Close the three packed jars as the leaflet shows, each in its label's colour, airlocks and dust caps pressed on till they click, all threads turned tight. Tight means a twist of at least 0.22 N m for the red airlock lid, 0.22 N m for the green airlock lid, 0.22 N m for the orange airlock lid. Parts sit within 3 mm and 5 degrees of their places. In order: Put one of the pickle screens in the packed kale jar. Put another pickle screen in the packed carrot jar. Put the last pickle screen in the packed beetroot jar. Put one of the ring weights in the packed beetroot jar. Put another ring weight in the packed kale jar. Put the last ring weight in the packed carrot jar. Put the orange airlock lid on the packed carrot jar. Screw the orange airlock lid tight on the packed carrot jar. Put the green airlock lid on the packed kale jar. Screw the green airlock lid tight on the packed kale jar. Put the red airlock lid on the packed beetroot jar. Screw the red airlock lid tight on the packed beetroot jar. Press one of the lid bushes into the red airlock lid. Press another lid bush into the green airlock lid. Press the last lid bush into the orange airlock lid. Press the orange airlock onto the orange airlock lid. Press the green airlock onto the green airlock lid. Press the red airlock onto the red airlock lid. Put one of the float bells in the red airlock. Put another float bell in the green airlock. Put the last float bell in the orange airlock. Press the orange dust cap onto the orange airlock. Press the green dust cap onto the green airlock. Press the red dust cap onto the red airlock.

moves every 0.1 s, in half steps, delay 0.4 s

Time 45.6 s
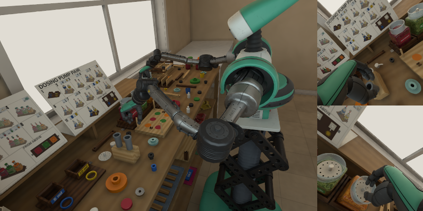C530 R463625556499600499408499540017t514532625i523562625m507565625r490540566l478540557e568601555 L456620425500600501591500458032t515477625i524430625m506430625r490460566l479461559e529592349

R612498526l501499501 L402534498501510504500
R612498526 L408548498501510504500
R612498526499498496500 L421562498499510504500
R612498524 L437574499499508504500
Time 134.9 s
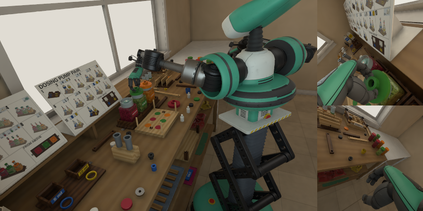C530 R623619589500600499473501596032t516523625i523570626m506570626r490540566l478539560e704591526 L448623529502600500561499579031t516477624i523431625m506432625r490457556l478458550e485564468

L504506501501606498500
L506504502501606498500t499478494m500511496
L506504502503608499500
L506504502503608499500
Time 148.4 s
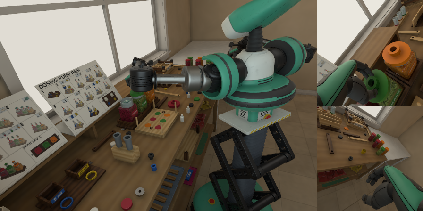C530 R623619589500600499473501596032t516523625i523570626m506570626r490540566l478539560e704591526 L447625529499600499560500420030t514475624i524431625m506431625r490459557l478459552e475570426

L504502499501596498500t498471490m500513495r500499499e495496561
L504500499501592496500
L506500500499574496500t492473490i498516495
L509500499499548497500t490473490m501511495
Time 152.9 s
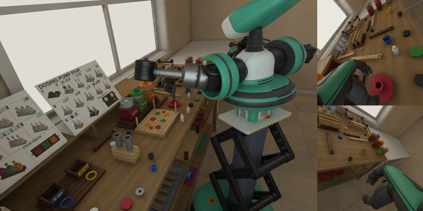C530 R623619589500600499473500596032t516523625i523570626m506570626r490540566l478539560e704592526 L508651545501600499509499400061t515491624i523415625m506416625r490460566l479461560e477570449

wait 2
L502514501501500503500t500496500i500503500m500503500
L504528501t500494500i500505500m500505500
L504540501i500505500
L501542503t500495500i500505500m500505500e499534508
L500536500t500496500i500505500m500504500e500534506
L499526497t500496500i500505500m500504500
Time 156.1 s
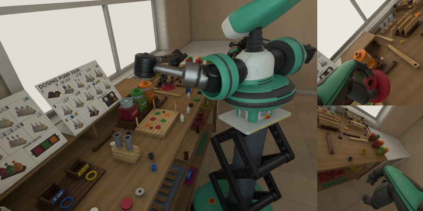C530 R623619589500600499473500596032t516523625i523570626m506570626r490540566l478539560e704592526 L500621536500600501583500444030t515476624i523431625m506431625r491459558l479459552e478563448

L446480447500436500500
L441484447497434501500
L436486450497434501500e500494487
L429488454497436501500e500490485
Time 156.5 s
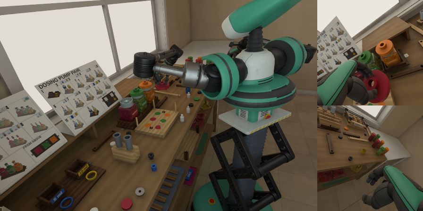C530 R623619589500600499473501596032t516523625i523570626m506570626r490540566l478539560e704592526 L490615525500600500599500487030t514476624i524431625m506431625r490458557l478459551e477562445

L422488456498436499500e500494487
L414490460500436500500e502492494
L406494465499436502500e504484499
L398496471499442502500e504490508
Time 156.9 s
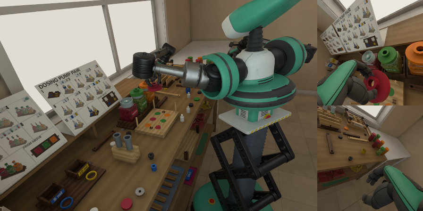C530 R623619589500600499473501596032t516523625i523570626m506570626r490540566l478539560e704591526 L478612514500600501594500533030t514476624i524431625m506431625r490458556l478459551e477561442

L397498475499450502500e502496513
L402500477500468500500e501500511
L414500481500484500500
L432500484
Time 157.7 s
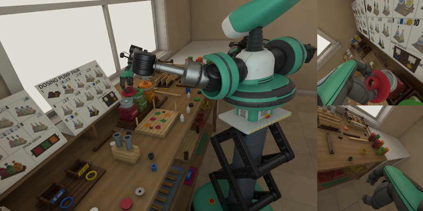C530 R623619589500600499473501596032t516523625i523570626m506570626r490540566l478539560e704591526 L440610501501600500553499585030t514476624i524431625m506431625r490458556l478459551e478559441

L500500500499500502500
L500502500
L501516503501500503500
L501530503
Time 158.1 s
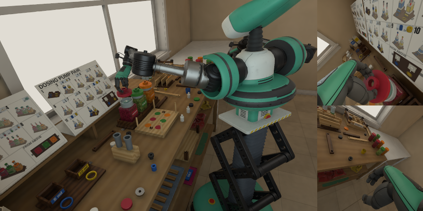C530 R623619589500600499473501596032t516523625i523570626m506570626r490540566l478539560e704591526 L435610500501600500554499584030t514476624i524431625m506431625r490458556l478459551e477559442

L501540503
L501540503
L501532503
L500522500
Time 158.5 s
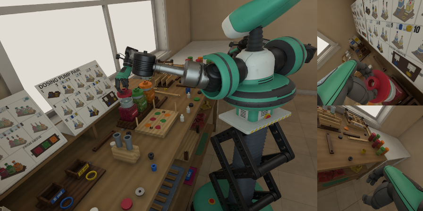C530 R623619589500600499473501596032t516523625i523570626m506570626r490540566l478539560e704591526 L435613500499600501554500584030t514476624i524431625m506431625r490458556l478459551e477560442

L500514500
L500512500
L500510500
L500510500
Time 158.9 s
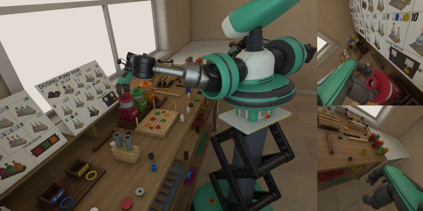C530 R623619589500600499473501596032t516523625i523570626m506570626r490540566l478539560e704591526 L435620501499600501554500584030t514476624i524431625m506431625r490458556l478459551e477562442

L500506500
Le502494501
hold
hold
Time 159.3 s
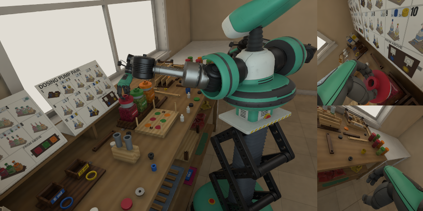C530 R623619589500600499473501596032t516523625i523570626m506570626r490540566l478539560e704591526 L435623501499600501554500584030t514476624i524431625m506431625r490458556l478459551e477563442

L500500500500522500500
L500502500500546500500
L502502501501574498500
L502504501501594498500
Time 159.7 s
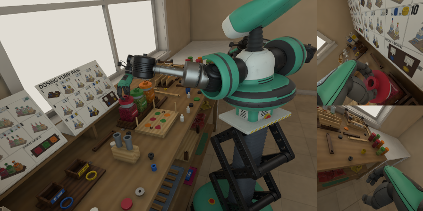C530 R623619589500600499473501596032t516523625i523570626m506570626r490540566l478539560e704591526 L435623501499600501554500584030t514476624i524431625m506430625r490458556l478459551e477563443

L503504503503606499500e497552398
L504502501502608501500
L504502501502608501500
L503502503503608499500
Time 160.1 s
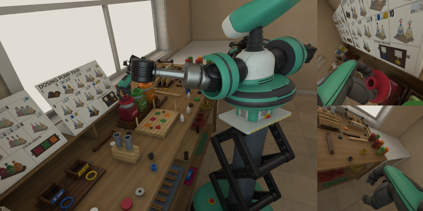C530 R623619589500600499473501596032t516523625i523570626m506570626r490540566l478539560e704591526 L435623501500600501582500558030t515476624i524431625m506430625r490458556l478459551e476564435

L503502503503608499500
L503502503503606499500
L503502503503606499500
L503502503503604499500
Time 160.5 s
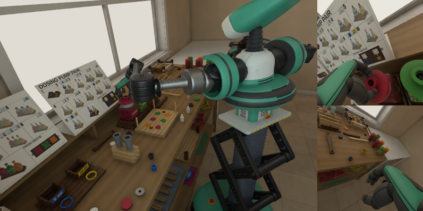C530 R623619589500600499473501596032t516523625i523570626m506570626r490540566l478539560e704591526 L435623500500600501599500485030t514475624i524431625m505430625r490458556l478459551e477575414

L501502503503602499500t504479494m500512496r500499499
L501502503503602499500
L501502503503604499500
L502500501503604499500
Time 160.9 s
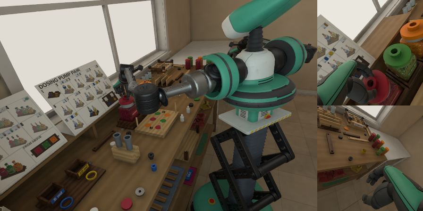C530 R623619589500600500473500596032t516523625i523570626m506570626r490540566l478539560e704591526 L435624500501600500562499421030t513476624i524432625m505430625r490458556l478459551e481581403

L500500500501606498500
L499500502500606500500e481462610
L501500503502590501500
L501498503502568501500t501477494m501509497
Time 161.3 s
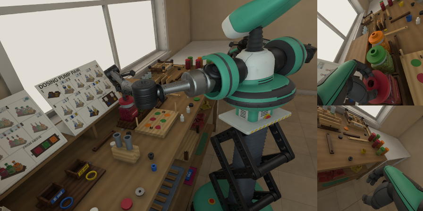C530 R623619589500600500473500596032t516523625i523570626m506570626r490540566l478539560e704591526 L435624500501600499493499400030t515477624i524432625m505432624r490457556l478459551e479579408

L502498501501540498500
hold
hold
Lt499477493
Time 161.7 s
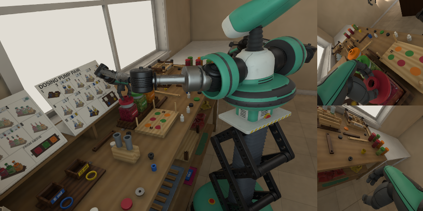C530 R623619589500600499473500596032t516523625i523570626m506570626r490540566l478539560e704591526 L435624500501600499432500427030t517477624i524432625m505432624r490457556l478459551e475572427

Lt499480494i499508498m500508497
Lt500492498i500503499m500503499
L499496502t501500500i500499500m500499500
L500496500499500502500t501501500
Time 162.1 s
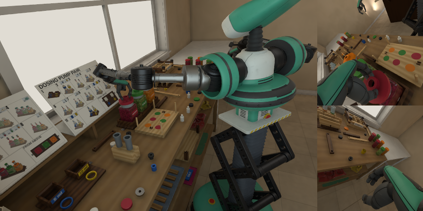C530 R623619589500600499473501596032t516523625i523570626m506570626r490540566l478539560e704591526 L435624500501600499423500436030t517477624i524432625m506432625r490457556l478459551e475572434

L498496499501500503500t500501500i500498500m500498500
L499498497501484503500t500502500i500498500m500498500
L499498497501460503500t500504500i500495500m500496500r500500501
L501500498500432500500t499505500i500494500m500494500r500503503l500501504
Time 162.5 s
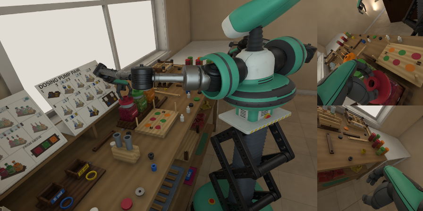C530 R623619589500600499473501596032t516523625i523570626m506570626r490540566l478539560e704591526 L435624501501600499423500436033t517479624i524431625m507431625r490457556l478459551e475572434

L503500499500410500500t499503500r500502506l500501503
L503500499500398500500i500497500r500501504l500502506
L502500501501394503500t499500500r500500506
L503500503501394503500m500499500l501501504
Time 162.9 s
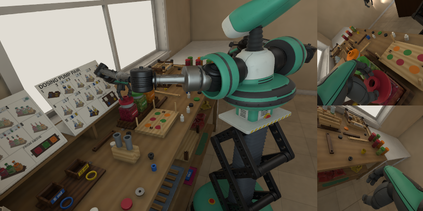C530 R623619589500600499473501596032t516523625i523570626m506570626r490540566l478539560e704591526 L434623501499600499437499423040t517482624i524427625m507427625r490458556l478459551e475572428

L503498503502396501500r500500504e521528454
L502500501502398501500l501500502
L500500500499400502500l500500501
L500500500499398502500
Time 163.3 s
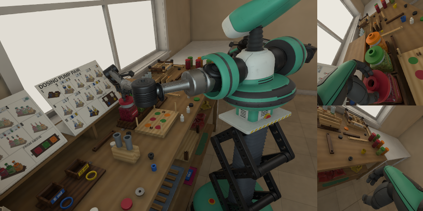C530 R623619589500600499473501596032t516523625i523570626m506570626r490540566l478539560e704591526 L434624500500600499504499400046t515484624i524423625m507423625r490460563l478461557e478578409

L499500502497394501500
L498500499497392501500
Re500498500 L497500501497392503500e476460574
L498502499497394503500
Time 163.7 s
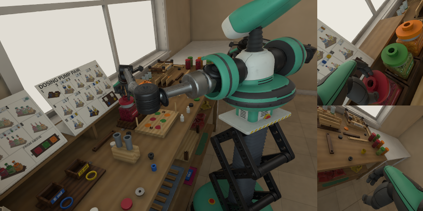C530 R623619589500600499473500596032t516523625i523570626m506570626r490540566l478539560e704592526 L435623500500600500570500428046t515484624i524423625m507423625r490460566l479461560e481581403

L496496499497392503500
L499502497496392499500e491458604
L498498499496392499500
L498496499496406501500
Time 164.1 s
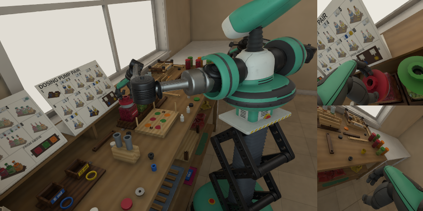C530 R623619589500600499473501596032t516523625i523570626m506570626r490540566l478539560e704592526 L435624501500600501600500496046t515484624i524423625m507423625r490460566l479461560e477577413

L502498501496428501500
L503500499497456501500
L501500498500480500500
hold
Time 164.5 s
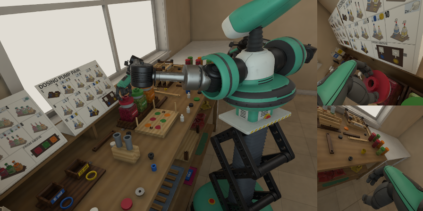C530 R623619589500600499473501596032t516523625i523570626m506570626r490540566l478539560e704592526 L435623501500600501575500566046t515484624i524423625m507423625r490460566l479461560e475568432

hold
Lt500499500
L500500500498500499500t500495500i500504500m500504500
L501500498
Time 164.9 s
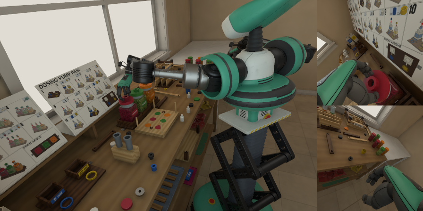C530 R623619589500600499473501596032t516523625i523570626m506570626r490540566l478539560e704591526 L435624501499600500554500584046t515484624i524423625m507423625r490460566l479461560e476568442

Lt500495500i500504500m500504500
Lt500496500i500504500m500504500
L501500498t500496500i500504500m500504500
Lt500496500i500504500m500504500
Lt500501500i500499500m500504500
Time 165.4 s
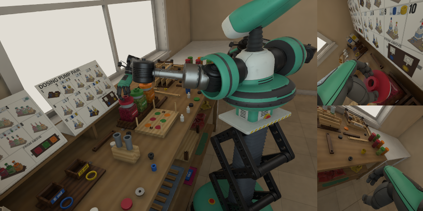C530 R623619589500600499473501596032t516523625i523570626m506570626r490540566l478539560e704591526 L435624501500600499554501584040t515481624i524426625m507425625r490460566l479461560e476568442

L500500500501504498500t500499499i499500500m499500500
L500500500501522498500t500488497i499505499m500504499r500500499l500500499
L502500501501544498500t501477494i499511498m500508497r500500497l501500497
L501500498500572500500t501479495i499510498e496506434
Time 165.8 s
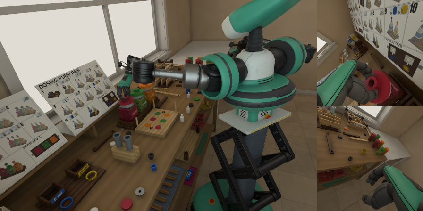C530 R623619589500600499473501596032t516523625i523570626m506570626r490540566l478539560e704591526 L435624500500600499554501584033t515478625i524430625m507430625r490460566l479461560e476568442

L501502498501594498500i499510498m500509497r500500497l501499497
L501502498503604499500m500510497r500500497l501500497
L502502501503606499500t501478493i498512497m500511496
L502502501503608499500t501475493i498513497m499512496r500500497l500500498
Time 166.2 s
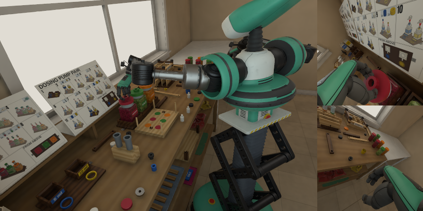C530 R623619589500600499473501596032t516523625i523570626m506570626r490540566l478539560e704591526 L435624501501600499571500571030t516475624i524430625m506430625r490460564l479461558e475568438

L502502501503608499500t501473491i498514496m499513495r500500497l500500498
L502502501503608499500l500500498
L502502501503606499500r499499498l500499498
L501500503503604499500e517522466
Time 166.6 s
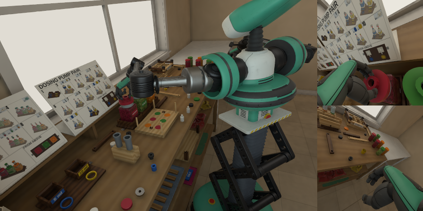C530 R623619589500600499473501596032t516523625i523570626m506570626r490540566l478539560e704591526 L435624500500600499600500504030t516475624i524430625m506430625r490460560l479461555e476573420

L501500503503602499500
L501500503503602497500r500499499l500499499
L502500501503602499500
L502500501503604499500
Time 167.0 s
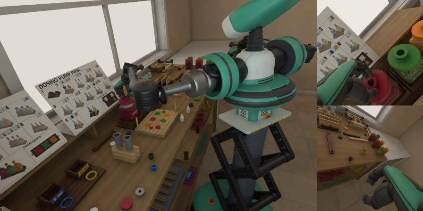C530 R623619589500600499473501596032t516523625i523570626m506570626r490540566l478539560e704591526 L435624500500600499575499434029t516475624i524430625m505431625r490459558l479460552e480580405

L500500500501606498500r500499499l500499499
Re500498500 L499500502501606498500e476456589
L499498502502606501500
L499496502502590501500
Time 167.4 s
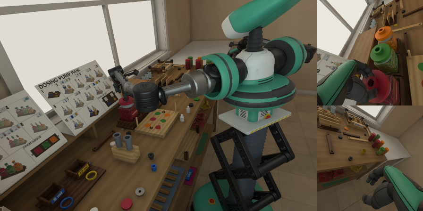C530 R623619589500600500473500596032t516523625i523570626m506570626r490540566l478539560e704591526 L435624500500600499511499401029t515475624i524431625m505431624r490458557l478459551e480580405

L501498503503568499500
L502498501501540498500
L502498501500516500500t499473491m501512496r500499500
hold
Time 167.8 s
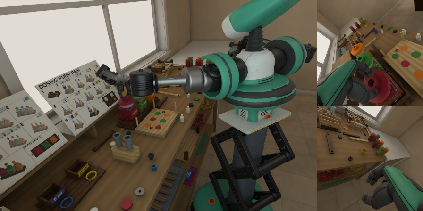C530 R623619589500600499473500596032t516523625i523570626m506570626r490540566l478539560e704591526 L434625500500600499435499424029t516475624i524431625m505431624r490458556l478458550e475572427

hold
L502496501t500484496i498508498m500508498
Lt501497500i500501500m499502500
Lt501501500i500499500m499500500
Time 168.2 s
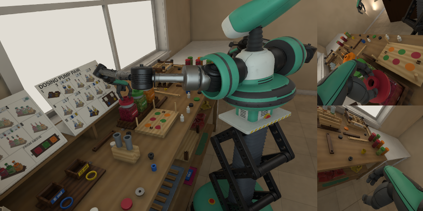C530 R623619589500600499473501596032t516523625i523570626m506570626r490540566l478539560e704591526 L435625500500600500423500436029t516475624i524431625m506431625r490457556l478458550e475571433

L500496500499498502500t501501500i500498500m500499500
L500496500499480502500t500501500i500498500m500498500
L501498498500456500500t500501500i500497500m500497500
L501500498500428500500t500506500i500494500m500493500r500501502l500501502
L503502499500408500500t500507499m501495500r500503504l500501503
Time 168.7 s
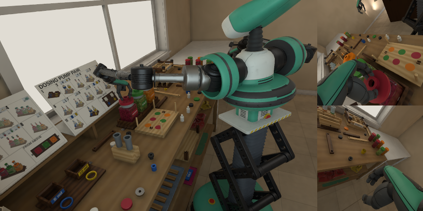C530 R623619589500600499473501596032t516523625i523570626m506570626r490540566l478539560e704591526 L435624500500600500423500436033t516478625i525430625m505430625r490457556l478458550e475571433

L504500499502396501500t499505500m501496500r500502506l501502506
L504500499501394503500t499501500i499499500r500501503l501501503
L502498501501396503500r500500502
L501500503500398500500r500500502l500500502
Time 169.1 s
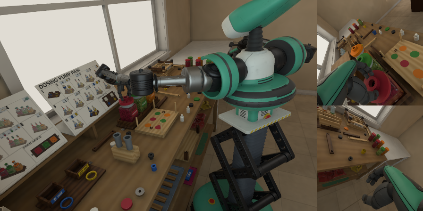C530 R623619589500600499473501596032t516523625i523570626m506570626r490540566l478539560e704591526 L434624500500600499452499412041t516481625i524425625m505425625r490457557l478459551e475573423

L501500503500400500500
L500500500499400502500r500500502
L498500499499398502500r500500502l500500502
L500502500499396502500r500500502
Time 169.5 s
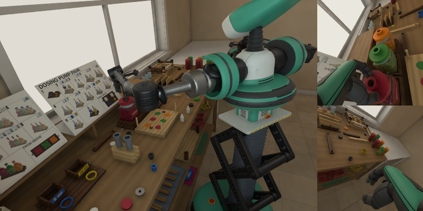C530 R623619589500600499473501596032t516523625i523570626m506570626r490540566l478539560e704591526 L435624500500600499525499403047t515484625i524423625m506423625r490459561l479460555e480580405

L500502500497394501500r500500502
L498502499496392501500e474468576
L498500499496392501500l501501501
Re500500500 L498500499495394503500e483458598
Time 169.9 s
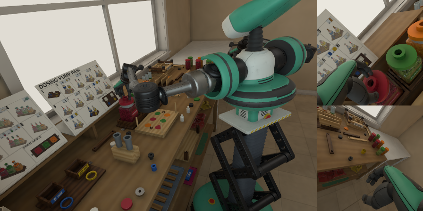C530 R623619589500600499473501596032t516523625i523570626m506570626r490540566l478539560e704591526 L435624500501600500583500444046t515484625i523423625m506423625r490459564l478460558e481580404

L499502497496394501500
L497496497496394501500
L501498498496410501500
L502498501497432501500
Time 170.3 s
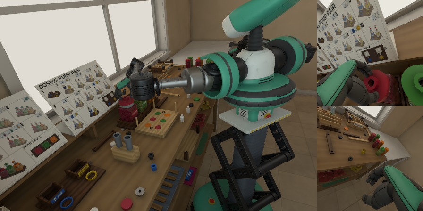C530 R623619589500600500473500596032t516523625i523570626m506570626r490540566l478539560e704591526 L435624500500600501599499517046t515484625i523423625m506423625r490459566l479461559e476575417

L501500498498462499500
L501500498498486499500e503494516
hold
hold
